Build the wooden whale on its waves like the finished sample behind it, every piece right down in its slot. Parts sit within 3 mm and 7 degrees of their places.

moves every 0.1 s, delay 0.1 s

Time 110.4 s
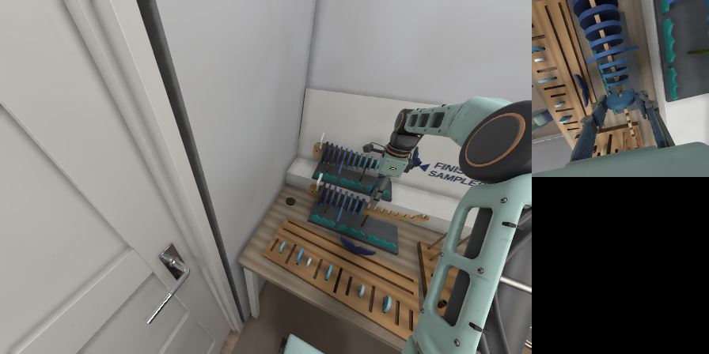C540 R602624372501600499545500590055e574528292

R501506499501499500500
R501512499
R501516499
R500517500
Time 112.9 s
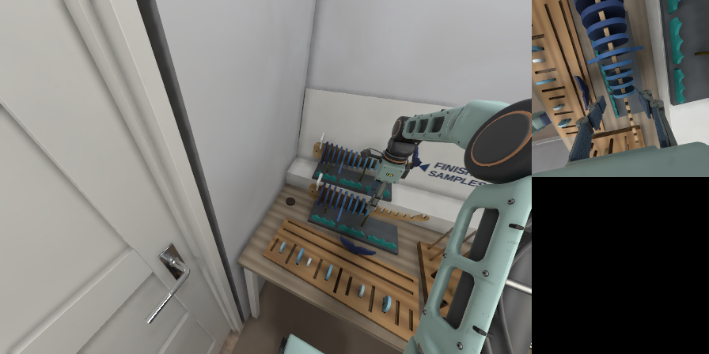C540 R598627369500600501544500590067e573525290

R454503476499502500500
R454511475
R454515475499502500500
R456518476
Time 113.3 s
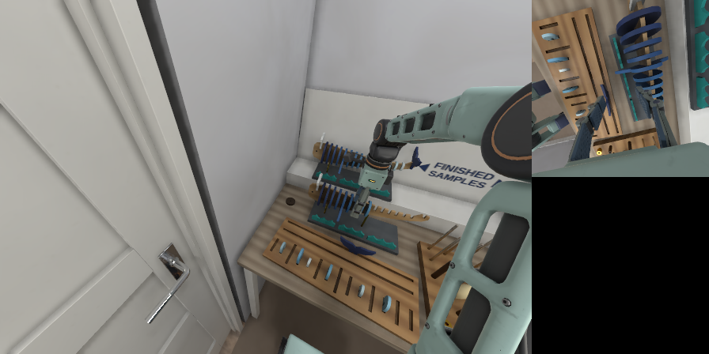C540 R579626359500600501546499589067e564516281

R456520476499502501500
R456521477
R456521477500501500500
R456522477500502500500
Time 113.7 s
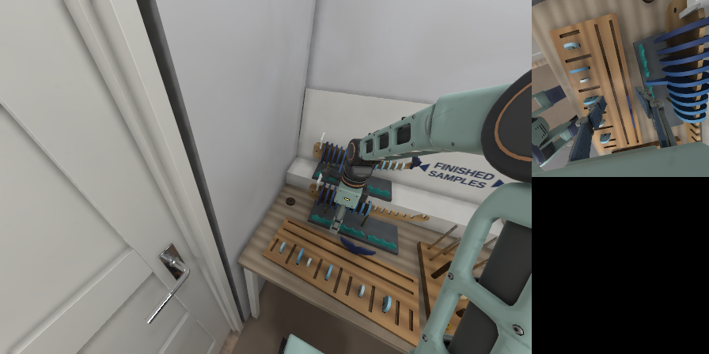C540 R560635349500600500548500588067e556513277

R458522477
R459523478
R462522480500501501500
R472519485
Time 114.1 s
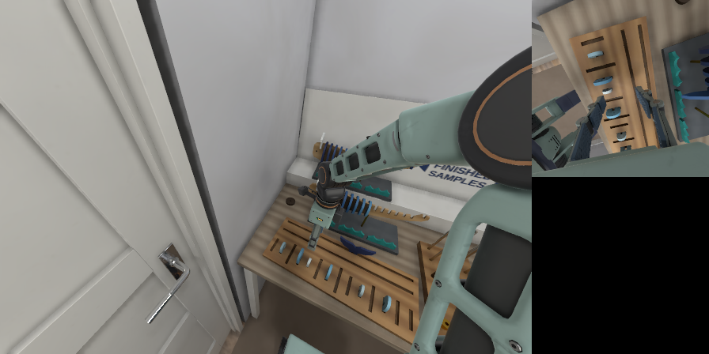C540 R542644339501600501550499587067e550512277

R483514491499501500500
R493507496
R498502499
hold
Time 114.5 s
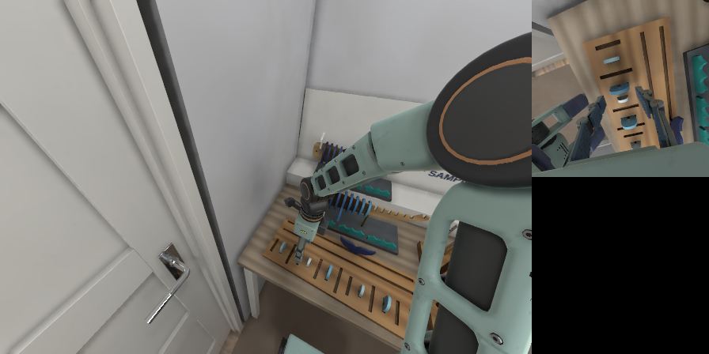C540 R533651334501600500551500586067e547513279

hold
R500505501
R499512501
R499523501
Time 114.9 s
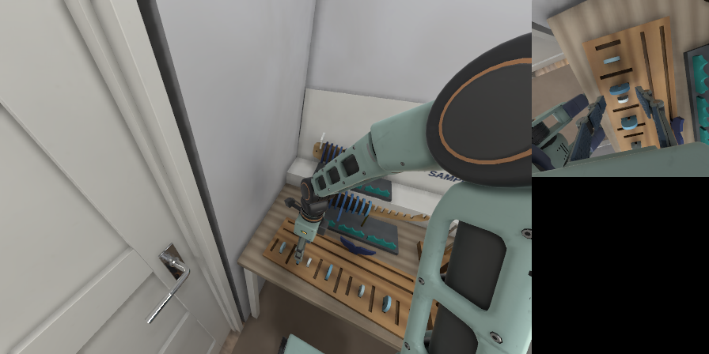C540 R533651334501600500551500586067e547513280

R499529501
R498526500501500501500
R498519500501500501478
R500510500
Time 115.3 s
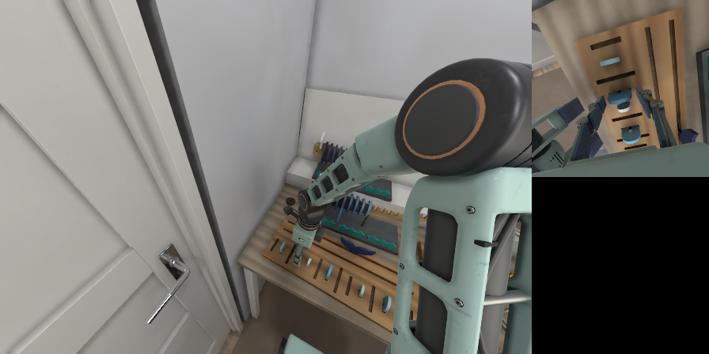C540 R532662334500600500551500586067e547518288

hold
R500500500
hold
R500499500
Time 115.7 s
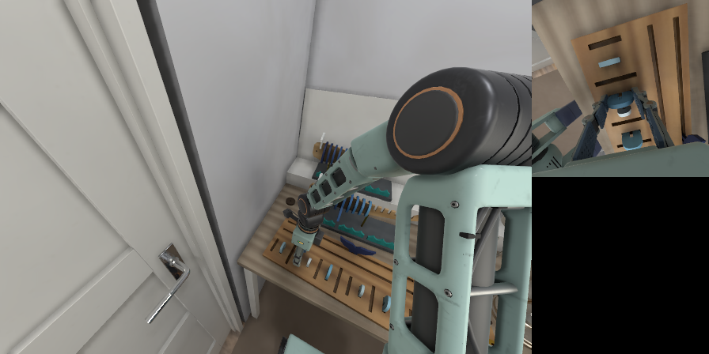C540 R532665335500600500551500586051e546519290

R500497500500500500492
R500491500
R502483501
R510471504
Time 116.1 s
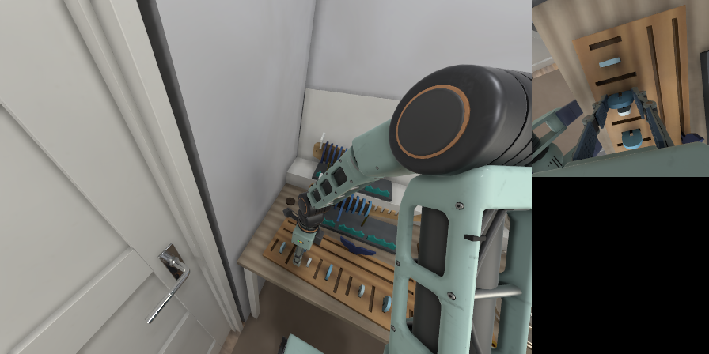C540 R532663335500600500551500586051e547518289

R518461508500499500500
R527461512
R534465515499499500500
R539470519499499500500
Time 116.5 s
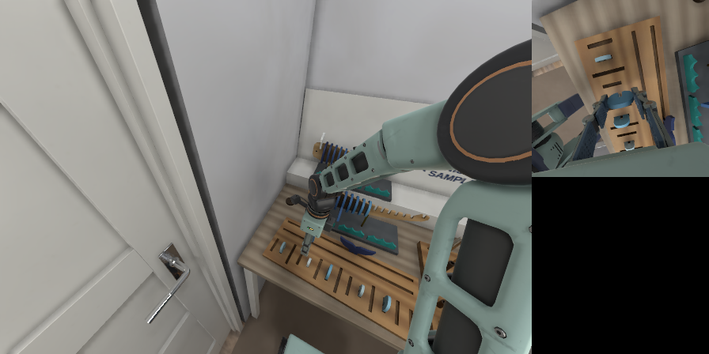C540 R539648338500600501550499586051e551513279

R542474520
R544478520500499499500
R546480521500498499500
R547481521
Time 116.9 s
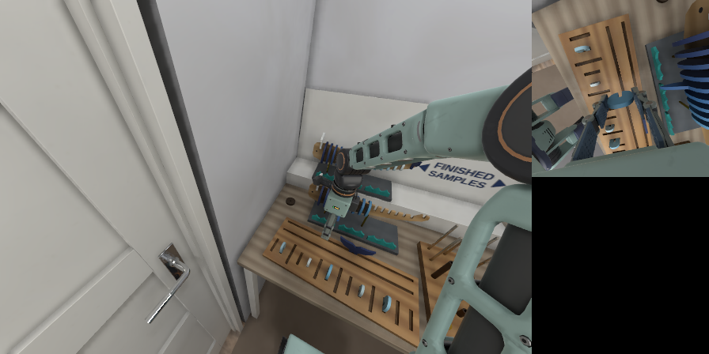C540 R557636346500600500549500587051e556512276

R547483521500499499500
R546485522500498499500
R547485522
R547486522501499500500
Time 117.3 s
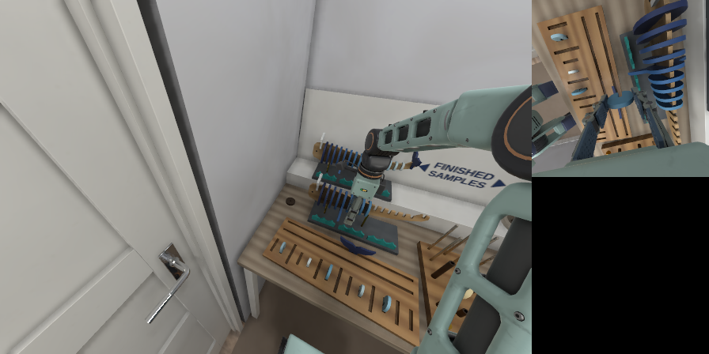C540 R577628356500600499547501588051e564516280

R547487522501499500500
R547491521500499499500
R543495520500499499500
R531501515
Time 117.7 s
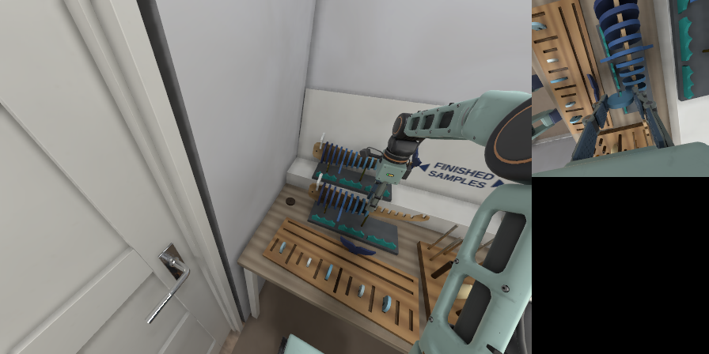C540 R598623365500600499545501589051e573522286

R518505508501499499500
R507505503
hold
hold
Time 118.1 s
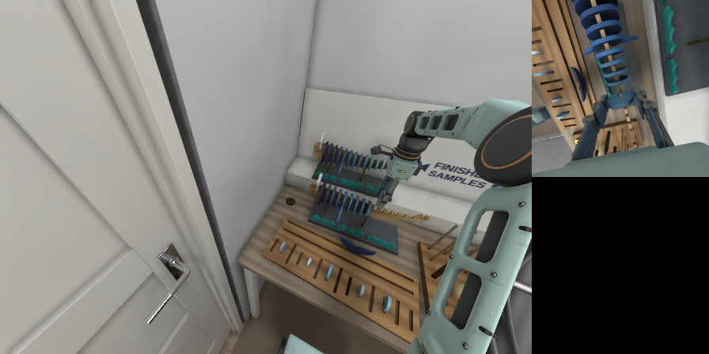C540 R607624369501600500544500590051e577528290

hold
R500505500500500501500
R500511500
R500515500501500501500
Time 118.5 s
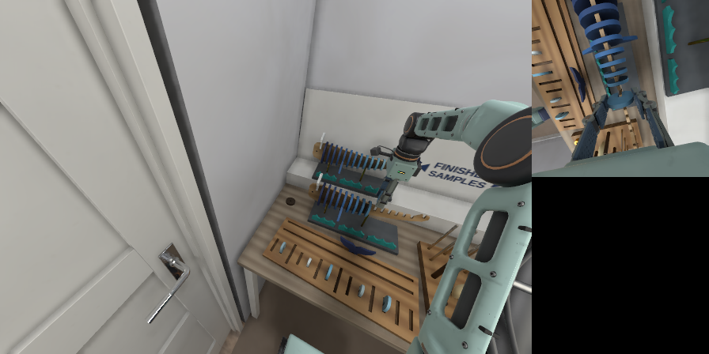C540 R607626369500600500544500590051e577528290

R499517500
R500517500e500503505
R500517500
R500517500
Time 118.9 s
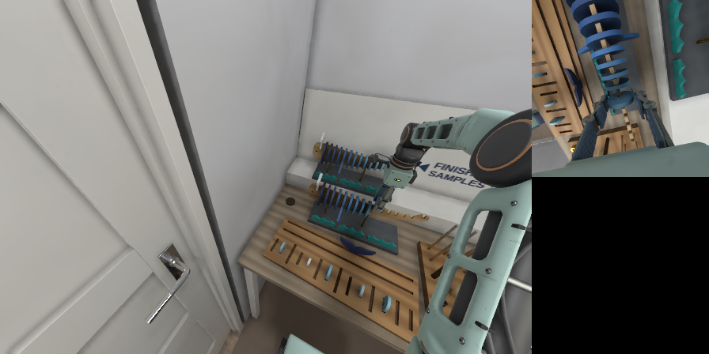C540 R607633369500600501544500590051e578530292

R500518500
R500518500
R500513500
R500506500
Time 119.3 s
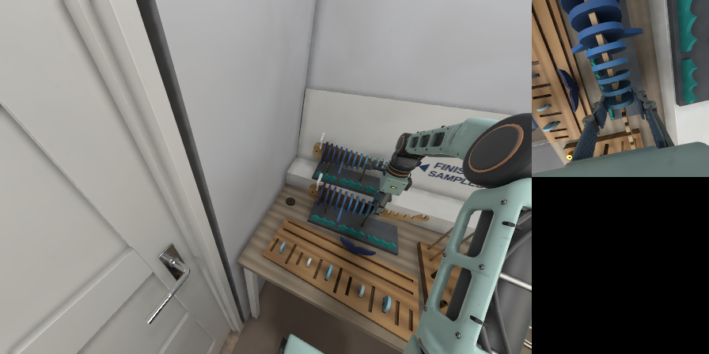C540 R607641369500600501544500590051e579532294

R500503500
hold
hold
R500501500500500500512
hold
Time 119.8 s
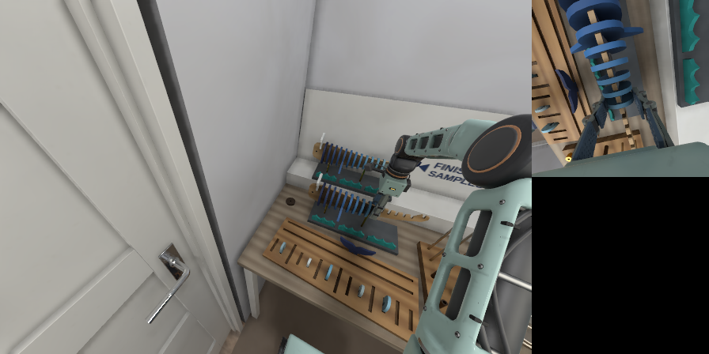C540 R607641369500600501544499590051e580532294

hold
hold
R500495500
R500487500
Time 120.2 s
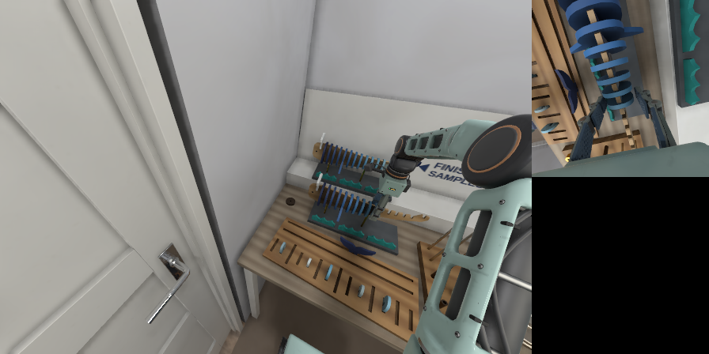C540 R607642369500600501544499590063e580532294

R499476499
R496465496
R487465488
R474477477499501500500
